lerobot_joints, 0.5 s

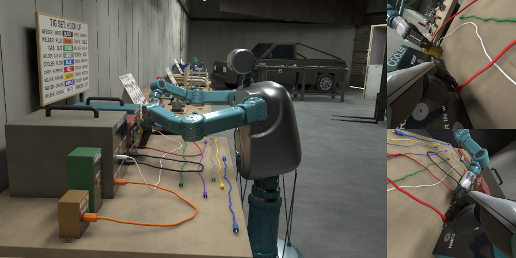R joints 95 33 -63 78 99 -77 -50, 613 -125 922, 16 0 -99, 2 100 0, 11, tips 15 32 124, 24 58 125, 7 58 125. L joints 92 33 -74 86 86 -57 -40, 629 84 854, 31 3 -95, -11 99 0, 9, tips 15 -35 124, 25 -59 125, 7 -59 125. Torso joints 173. Base. Camera 320 1857 1324, 3 -98 -21, -100 -4 3
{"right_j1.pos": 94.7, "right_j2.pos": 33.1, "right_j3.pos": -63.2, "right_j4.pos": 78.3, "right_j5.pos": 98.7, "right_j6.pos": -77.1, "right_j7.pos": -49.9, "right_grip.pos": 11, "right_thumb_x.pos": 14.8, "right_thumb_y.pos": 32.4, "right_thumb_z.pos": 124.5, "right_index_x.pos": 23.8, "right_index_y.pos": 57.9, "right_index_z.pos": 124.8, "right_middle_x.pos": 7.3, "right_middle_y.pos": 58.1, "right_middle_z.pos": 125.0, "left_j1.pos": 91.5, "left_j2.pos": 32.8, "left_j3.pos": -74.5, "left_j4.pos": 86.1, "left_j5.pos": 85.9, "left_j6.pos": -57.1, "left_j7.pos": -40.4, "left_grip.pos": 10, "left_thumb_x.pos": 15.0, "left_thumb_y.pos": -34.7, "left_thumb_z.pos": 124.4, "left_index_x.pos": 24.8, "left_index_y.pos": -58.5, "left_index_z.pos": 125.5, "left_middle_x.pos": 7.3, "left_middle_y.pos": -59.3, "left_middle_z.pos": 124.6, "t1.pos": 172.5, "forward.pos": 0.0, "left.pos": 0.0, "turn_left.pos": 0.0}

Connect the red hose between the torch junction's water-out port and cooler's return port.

{"right_j1.pos": 94.7, "right_j2.pos": 32.9, "right_j3.pos": -63.3, "right_j4.pos": 77.9, "right_j5.pos": 98.7, "right_j6.pos": -77.2, "right_j7.pos": -50.1, "right_grip.pos": 0, "right_thumb_x.pos": 16.9, "right_thumb_y.pos": 51.8, "right_thumb_z.pos": 117.5, "right_index_x.pos": 21.8, "right_index_y.pos": 49.9, "right_index_z.pos": 121.8, "right_middle_x.pos": 6.1, "right_middle_y.pos": 48.3, "right_middle_z.pos": 120.3, "left_j1.pos": 91.5, "left_j2.pos": 31.5, "left_j3.pos": -74.1, "left_j4.pos": 82.9, "left_j5.pos": 86.0, "left_j6.pos": -56.8, "left_j7.pos": -43.1, "left_grip.pos": 0, "left_thumb_x.pos": 15.7, "left_thumb_y.pos": -59.1, "left_thumb_z.pos": 114.4, "left_index_x.pos": 21.3, "left_index_y.pos": -43.8, "left_index_z.pos": 119.5, "left_middle_x.pos": 5.9, "left_middle_y.pos": -48.3, "left_middle_z.pos": 119.7, "t1.pos": 172.4, "forward.pos": 0.1, "left.pos": 0.1, "turn_left.pos": 0.0}
